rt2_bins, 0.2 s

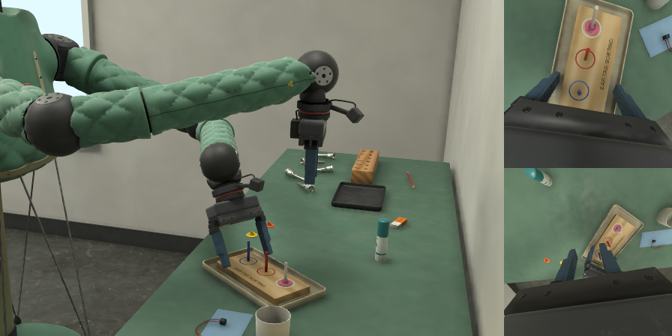R 1008 -275 1037, 0 0 -100, 9 -100 0, 42. L 888 -325 860, 40 -31 -86, -61 -79 0, 100. Camera 1202 -1436 1391, -26 92 -28, 96 27 2

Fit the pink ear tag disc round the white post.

0 128 128 128 128 128 128 158 128 128 153 128 128 128 24
